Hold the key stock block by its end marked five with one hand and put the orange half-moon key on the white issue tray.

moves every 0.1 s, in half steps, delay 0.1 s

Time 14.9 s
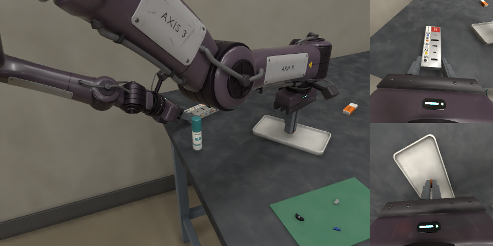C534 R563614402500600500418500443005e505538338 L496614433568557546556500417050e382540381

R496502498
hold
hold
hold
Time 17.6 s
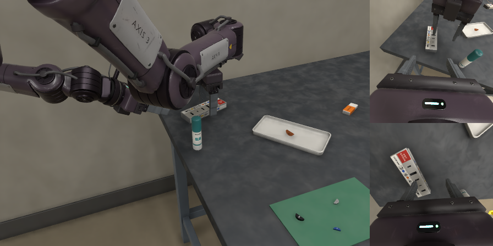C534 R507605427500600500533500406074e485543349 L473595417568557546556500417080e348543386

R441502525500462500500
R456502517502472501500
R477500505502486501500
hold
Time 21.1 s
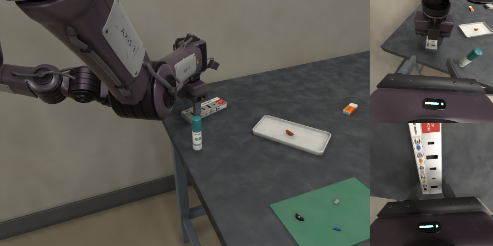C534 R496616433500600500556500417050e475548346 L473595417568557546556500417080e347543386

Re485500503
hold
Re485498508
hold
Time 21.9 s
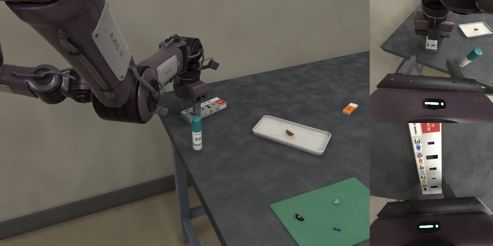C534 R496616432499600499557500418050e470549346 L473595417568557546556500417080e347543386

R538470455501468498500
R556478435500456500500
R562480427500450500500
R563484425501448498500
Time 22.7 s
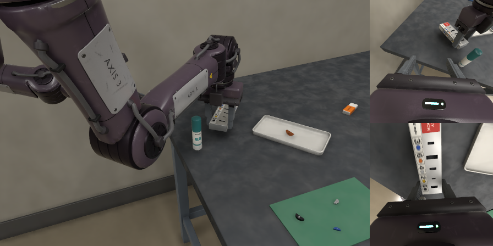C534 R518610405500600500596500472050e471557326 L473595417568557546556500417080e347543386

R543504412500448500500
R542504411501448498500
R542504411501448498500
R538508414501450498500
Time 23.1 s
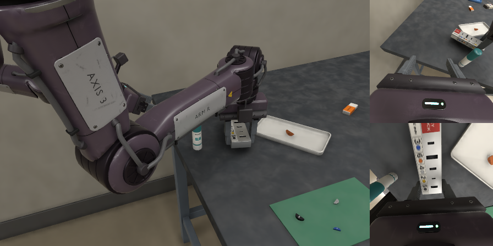C534 R528611386500600500599500512050e468558318 L473595417568557546556500417080e347543386

R536514422500454500500
R528518440500464500500
R515516467500480500500
R505514487503492499524
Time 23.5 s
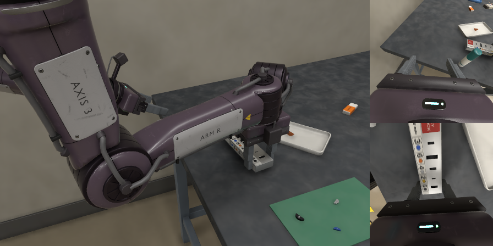C534 R535614371500600499592500540050e467559315 L473595417568557546556500417080e347543386

R500504496503498499500
hold
hold
hold
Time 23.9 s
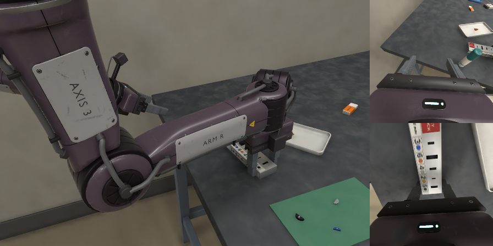C534 R536616370500600500590500543064e468559314 L473595417568557546556500417080e347543386

hold
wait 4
R498500499
hold
hold
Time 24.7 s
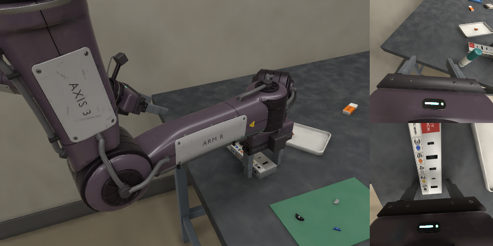C534 R536617370500600500590500543074e468559314 L473595417568557546556500417080e347543386

hold
R499480497
R499462497
R497438501
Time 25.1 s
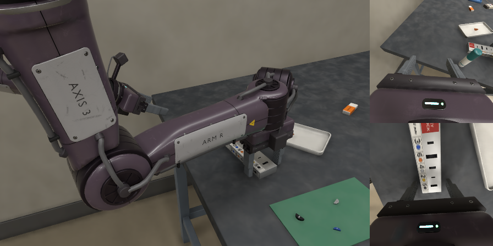C534 R537614370500600500590500543074e467559315 L473595417568557546556500417080e347543386

R497420501e487496527
R498412499
R496416498
R496434498
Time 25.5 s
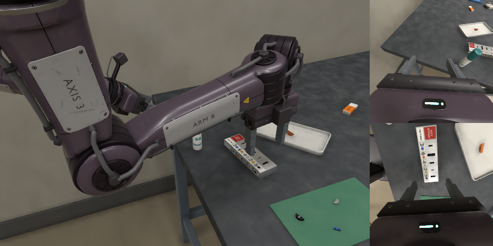C534 R537597370500600500590499543074e464558321 L473595417568557546556500417080e347543386

R498454499
R498476499
hold
hold
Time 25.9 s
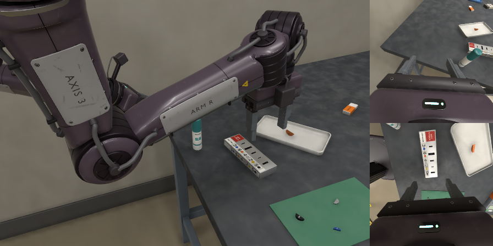C534 R536589370500600500590500543074e463557325 L473595417568557546556500417080e348543386

hold
R499498497
hold
hold
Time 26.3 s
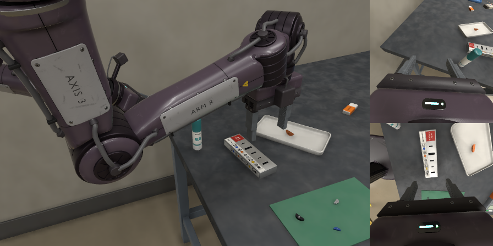C534 R537589370500600500590500543074e463557325 L473595417568557546556500417080e348543386

hold
hold
hold
hold
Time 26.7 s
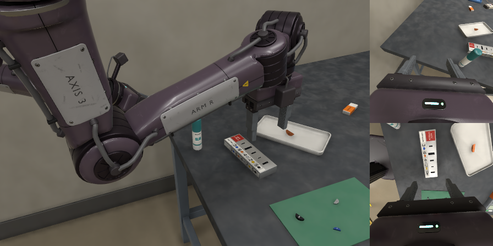C534 R537589370500600500590500543074e463557325 L473595417568557546556500417080e348543386

done
